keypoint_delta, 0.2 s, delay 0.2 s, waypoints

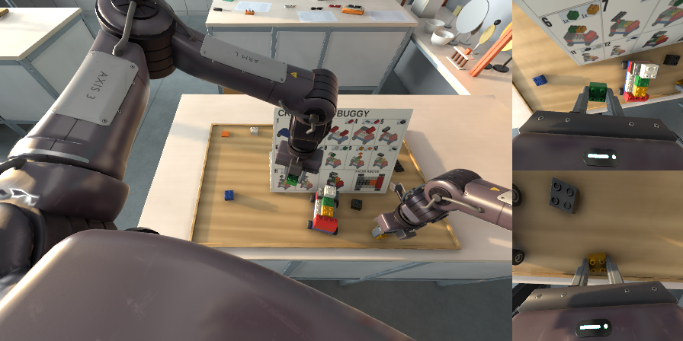R 400 654 203, 0 100 0, 99 0 13, 31. L 108 511 321, 0 100 0, 95 0 -32, 31. Base. Head 24 56. Camera 683, 0 83 56, 100 0 0

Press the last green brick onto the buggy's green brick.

R500500500511501502489501499 L615523466489500506511500493 B500500500 E497500
